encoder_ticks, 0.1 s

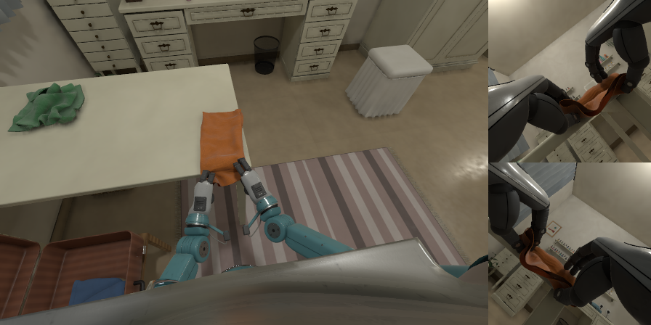R joints 5 16 -48 78 58 38 -43, 458 -55 784, 80 25 -54, 52 16 84, 38, tips 15 20 124, 22 73 125, 4 73 125. L joints -5 -2 -24 75 20 32 -25, 452 42 780, 83 -18 -53, -52 12 -85, 0, tips 17 -42 123, 22 -56 125, 5 -53 124. Torso joints 336. Base. Head -10 58. Camera 126 -12 1377, 52 -9 -85, -17 -99 0
2109,2226,1507,2939,2710,2482,1564,38,15,20,124,22,73,125,4,73,125,1989,2023,1769,2902,2274,2414,1766,0,17,-42,123,22,-56,125,5,-53,124,336,0,0,2048,1935,2708

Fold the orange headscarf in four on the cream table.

2109,2226,1507,2939,2710,2481,1564,29,15,24,124,22,69,125,4,68,125,1989,2023,1769,2901,2274,2414,1766,0,20,-74,104,19,-31,112,5,-43,119,336,0,0,2048,1935,2707
